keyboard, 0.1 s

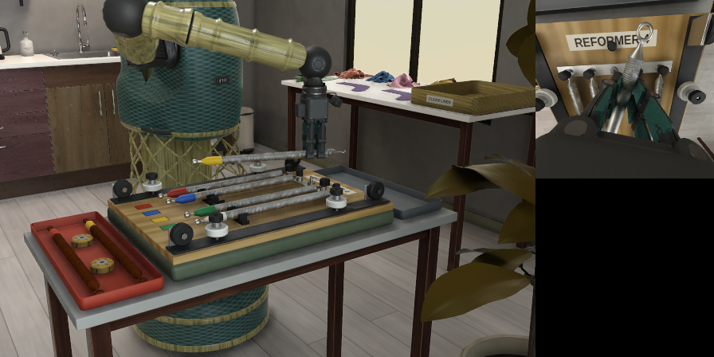R 120 383 1506, 0 100 0, 22 0 -98, 21. Base. Camera 556, 0 29 96, 100 1 0

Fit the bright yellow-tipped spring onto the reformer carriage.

> a14 s4 q4 x21
